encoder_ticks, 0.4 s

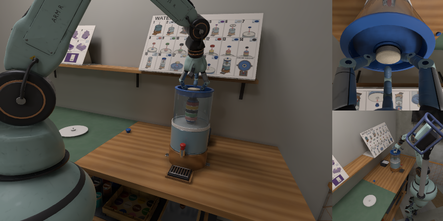R joints 39 17 97 32 44 -121, 501 -292 366, 48 3 -88, 39 89 24, 43, tips 0 -37 146, 32 21 147, -12 7 140. Torso joints 314. Base. Camera -274 -437 484, 90 32 -29, 35 -94 5
2488,2246,3153,2408,2548,672,43,0,-37,146,32,21,147,-12,7,140,314,0,0,2048

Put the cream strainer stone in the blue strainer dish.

2488,2247,3152,2409,2548,672,74,0,-51,146,44,26,147,-34,20,145,313,0,0,2048
